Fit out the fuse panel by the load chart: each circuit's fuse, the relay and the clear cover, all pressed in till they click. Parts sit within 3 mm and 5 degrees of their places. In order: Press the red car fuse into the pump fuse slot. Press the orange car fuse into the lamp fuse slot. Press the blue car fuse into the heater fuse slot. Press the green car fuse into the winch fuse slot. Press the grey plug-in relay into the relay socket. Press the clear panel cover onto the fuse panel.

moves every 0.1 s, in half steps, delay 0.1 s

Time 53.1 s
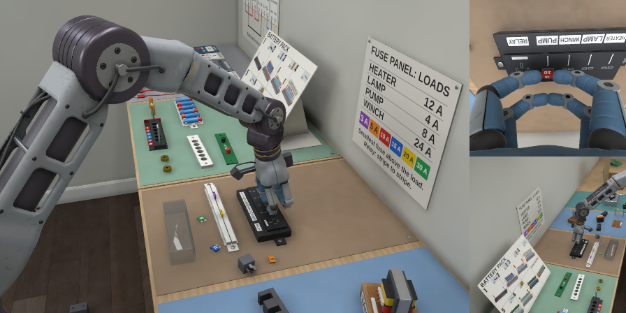C531 R521662454512599503474500597013t519485631i518514630m482506630r482494630e451552398

R502512502486498554500
R500510502487500549500
R500508500492500531500
hold
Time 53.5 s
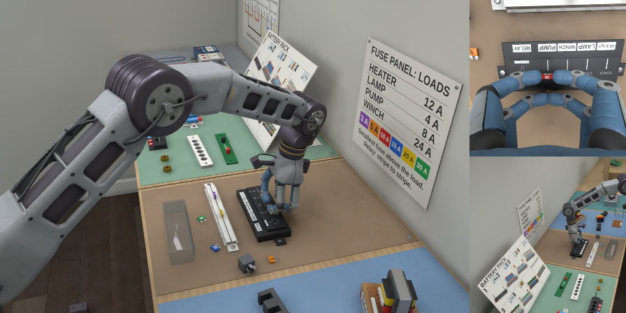C531 R520664454475597493474500597013t519485631i518514630m482506630r482494630e465569403

hold
hold
R500508502t500505497m500494497r500506497
R498512502t500508495i500490495m500491494r500509494
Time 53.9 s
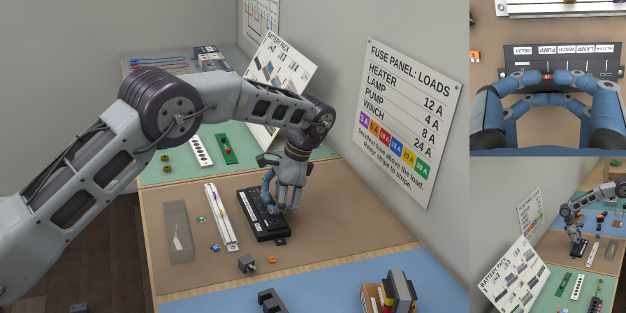C531 R520664454470595492474499597013t519485631i518514630m482506630r482494630e467573404

R498516502t500509494i500488494m500489493r500511493
R498520502t500509495
R498522502498500500500i500487495
R496522499
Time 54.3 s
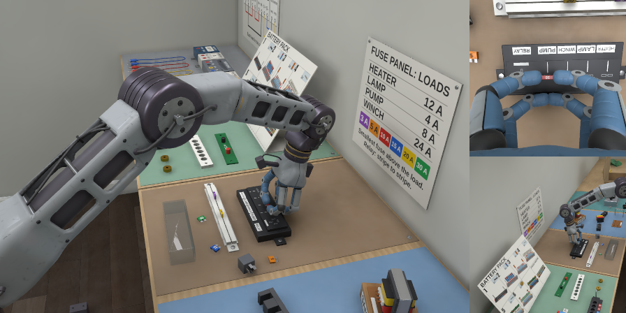C531 R520665454470595492474499597013t519485629i518515629m482506630r482494630e468573404

R496520499500500500500
hold
R498516500
hold
